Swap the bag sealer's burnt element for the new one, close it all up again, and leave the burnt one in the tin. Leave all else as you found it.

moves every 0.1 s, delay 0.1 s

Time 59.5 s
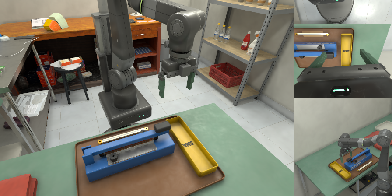C536 R527589380500600500590500543110e472504449

hold
R500498500
R500493500e500493500
R499486500e500485500
R499480501e500480500
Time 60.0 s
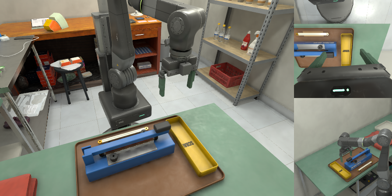C536 R527587379500600500590500543110e472503449

R500476501e499479501
R500474500e499479501
R500476500e499479500
R499478500e500479500
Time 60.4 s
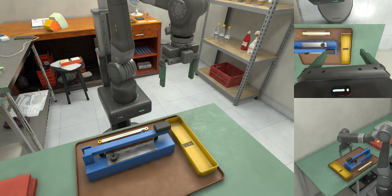C536 R527576379500600500590500543110e471494449

R499479500e500479500
R500480500e500479500
R500480500e500479500
R500479500e500479500
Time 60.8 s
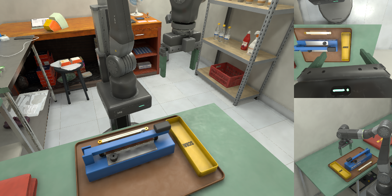C536 R527567379500600500590500543110e471485449

R499479500e500479500
R499480501e500479500
R500480501e500479500
R500481500e500479500
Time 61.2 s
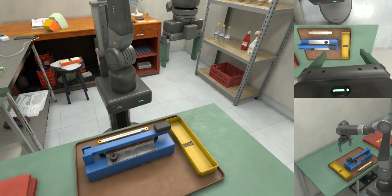C536 R527558380500600500590500543110e471476449

R499485500e501479499
R499491500e501486499
hold
hold
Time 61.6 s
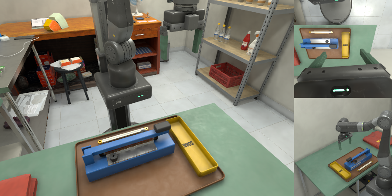C536 R527553379500600500590500543110e472468449

hold
hold
hold
B498497500
B491488500
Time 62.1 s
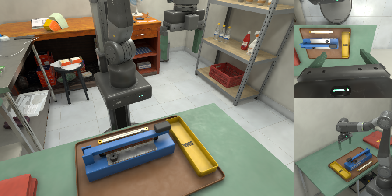C536 R527553379500600500590500543110e472468449

B482476500
B474465500
B469459500
B469458500
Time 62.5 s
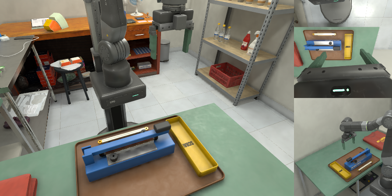C536 R516553382500600500590500543110e460468451

B474464500
B482475500
B491489500
hold
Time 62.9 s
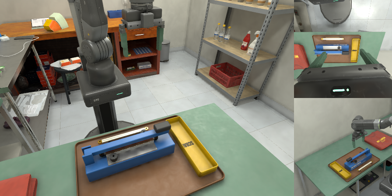C536 R495553385500600500590500543110e442468455

hold
hold
hold
hold
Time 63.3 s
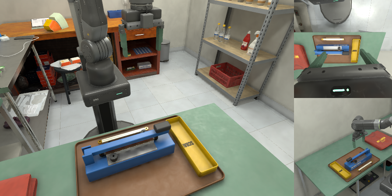C536 R496553385500600500590500543110e441468455

hold
hold
R504507496498508499500
R509516491496517498500
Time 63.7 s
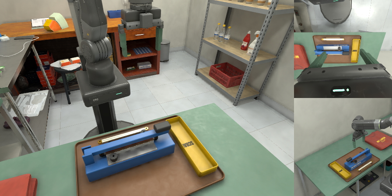C536 R496553386500600500590500543110e441468455

R515524486494526498500
R518529482492533499500
R519533481491536500500
R519534481490537500500
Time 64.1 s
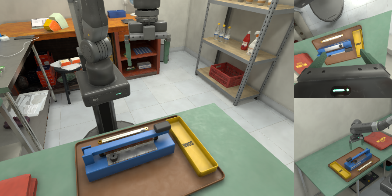C536 R502563380500600491600501508110e447469450

R518534481490538502500
R517534481490538503500
R517534481490538504500
R517534483491538505500
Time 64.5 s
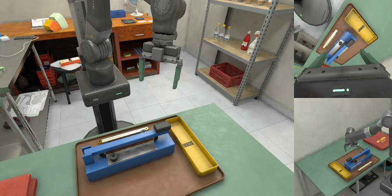C536 R510578371488597480588501453110e463473440

R515532484493537506500
R514529486494534506500
R511523489496527505500
R507516493497518504500
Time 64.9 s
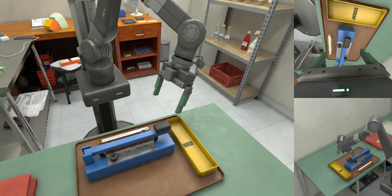C536 R517592364468593482551500414110e483484428

R502507497499509502500
R500501500500503500500
hold
hold
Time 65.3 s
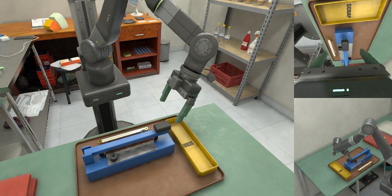C536 R519596362462591486535500406110e490489424

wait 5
R498498501
hold
hold
hold
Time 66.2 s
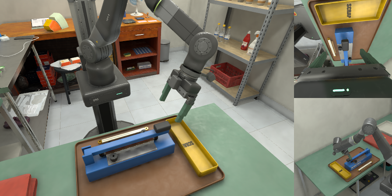C536 R519596362462591486535500406110e489489424

R498504499498500505460
R497508498496500510460
R498513497494500515460
R497516496492500519460
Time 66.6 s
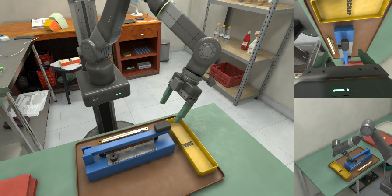C536 R518599361453586483535500406087e493491423

R495520496491500521480
R491521494492500520500
R487521493494499516500
R483520493495499511500
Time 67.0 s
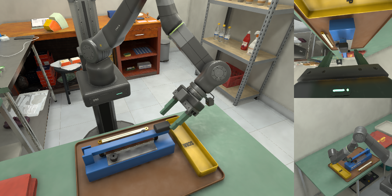C536 R516608359430566474535500406070e506504419

R483515494497500505500
R487509496
R493504498
R497501500
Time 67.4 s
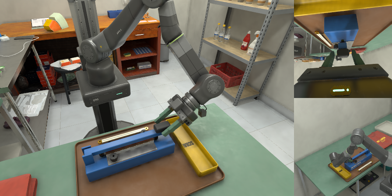C536 R510613357425560472535500406056e510510415

hold
hold
R499499500500500500470
hold
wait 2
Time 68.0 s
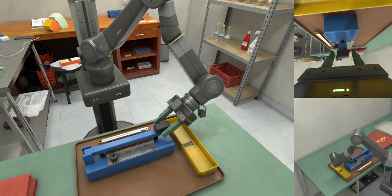C536 R510614356425560472535500406050e510510415

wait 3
R498499502500500500492
hold
hold
R498494501501500498500
R497488501502500495500
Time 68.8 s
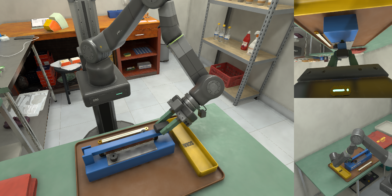C536 R510614356425560472535500406032e510510415

R496478501503500491500
R495470500505500488500
R491462498506500484500
R486453497507500480500
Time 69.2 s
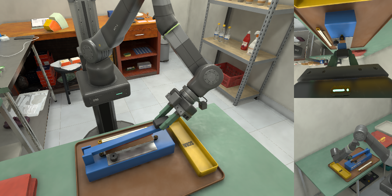C536 R510606356433570475535500406032e502501417

R481450495508500479500
R478452493508500479500
R474454492508500480500
R471456491508500480500
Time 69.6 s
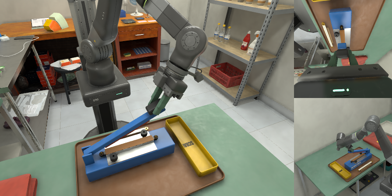C536 R503586353459590485535500406032e479484423

R467458489508500480500
R464461488507501480500
R461465487507501480500
R459468486508501480500
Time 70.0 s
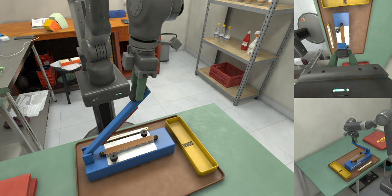C536 R490569349490599496536500407032e459475428

R456472484508500480500
R454476484508501480500
R453481484507501480500
R452485483507500481500
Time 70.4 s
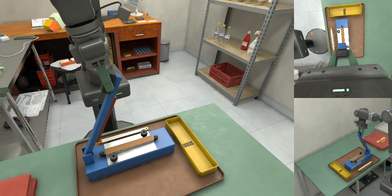C536 R473557342523597509536500407032e447474426

R451490482508500481500
R452493483507500481500
R457497486506501483500
R465500488505500487500
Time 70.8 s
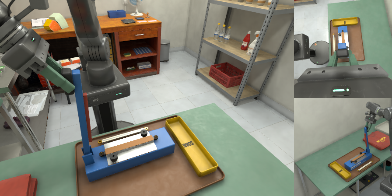C536 R452553334552583520536500407032e436478413

R474501491504500491500
R482500495502500494500
R488500498501500497500
R492499499501500499500
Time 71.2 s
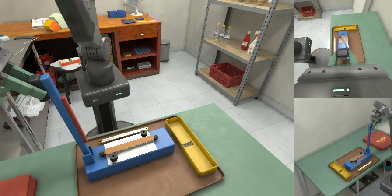C536 R441553330566571525535500407032e428484402

R495499500500500500500
R498498501
hold
hold
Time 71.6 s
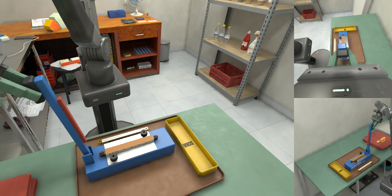C536 R439554329568569526535500406032e426486401

R500499502500500500500
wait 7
R501499502500500500524
hold
hold
hold
hold
